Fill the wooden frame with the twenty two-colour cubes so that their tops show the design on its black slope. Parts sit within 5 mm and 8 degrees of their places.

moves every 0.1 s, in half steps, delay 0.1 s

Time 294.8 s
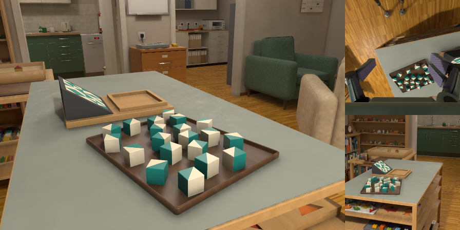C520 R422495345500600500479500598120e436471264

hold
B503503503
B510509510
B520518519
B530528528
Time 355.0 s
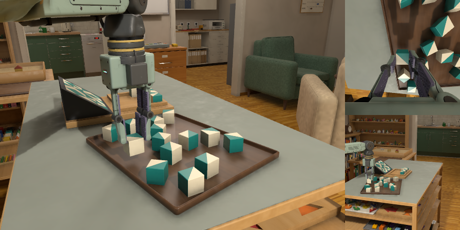C520 R478549370500600501585500553031e448495285

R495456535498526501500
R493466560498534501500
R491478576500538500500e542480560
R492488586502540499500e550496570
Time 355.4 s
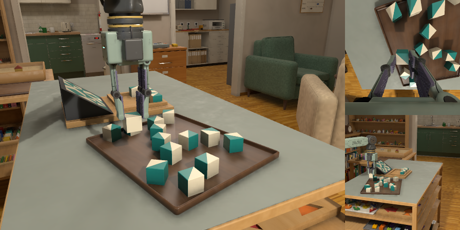C520 R477541381500600500594500534031e453488294

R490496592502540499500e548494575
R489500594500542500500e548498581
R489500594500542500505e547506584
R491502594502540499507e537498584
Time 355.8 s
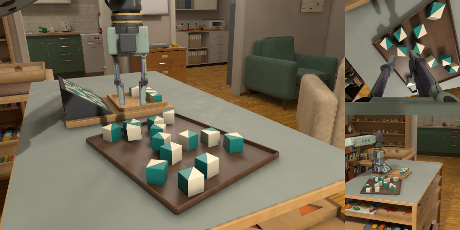C520 R474541400500600499600501505030e463488311

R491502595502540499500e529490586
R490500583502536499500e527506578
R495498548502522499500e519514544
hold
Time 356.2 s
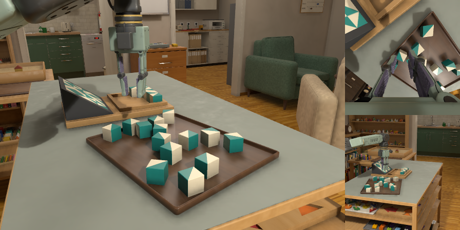C520 R473541416500600500598500481029e468489326

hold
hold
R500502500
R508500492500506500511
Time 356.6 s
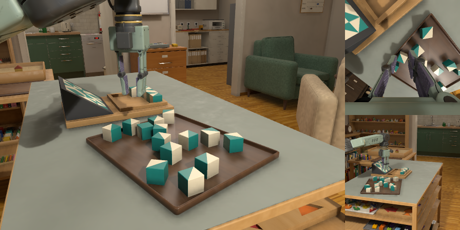C520 R473541416500600500598500482029e468489325

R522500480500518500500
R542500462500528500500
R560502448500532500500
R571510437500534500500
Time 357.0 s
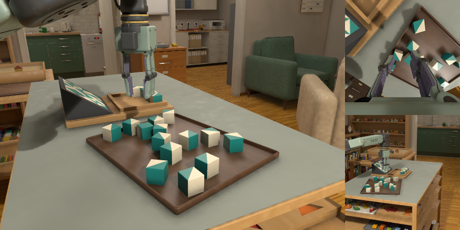C520 R482541407500600501593500463040e467489319

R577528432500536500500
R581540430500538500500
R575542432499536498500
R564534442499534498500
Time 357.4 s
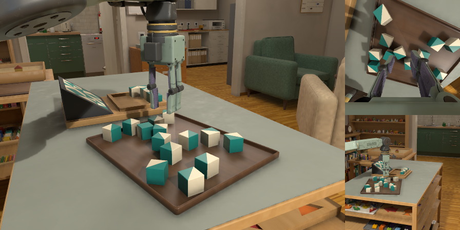C520 R496548395500600501582501443040e464492310

R554528453499532498500
R541520465500526500500
R527514477500518500500
R514508487500510500500
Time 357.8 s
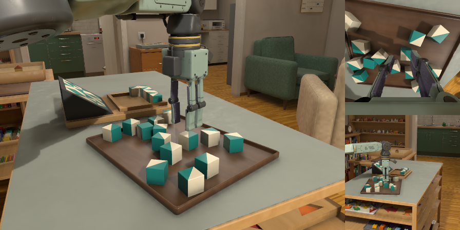C520 R506553387500600501569501428040e463494307

hold
hold
hold
R500514500
R500526500
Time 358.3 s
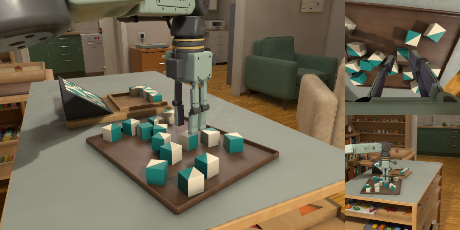C520 R506554386500600501569500427040e463495306

R500526500
R500514500
R500506500
hold
